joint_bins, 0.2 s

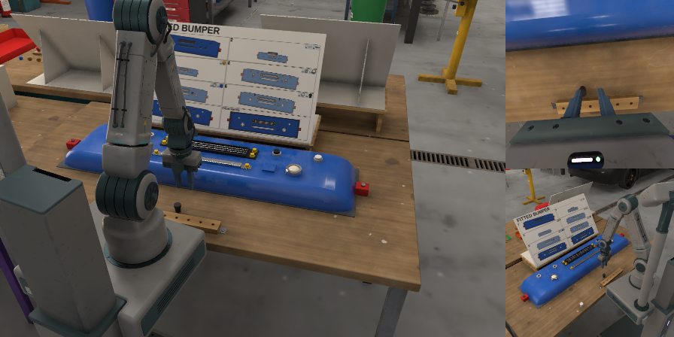R joints -11 23 1 141 -3 16 5, 371 63 91, 0 0 -100, 16 -99 0, 30. Torso joints 578. Base. Camera -504 -559 890, 75 33 -57, 41 -91 0

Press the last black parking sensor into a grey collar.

116 132 126 138 129 114 138 69 128 128 128 128
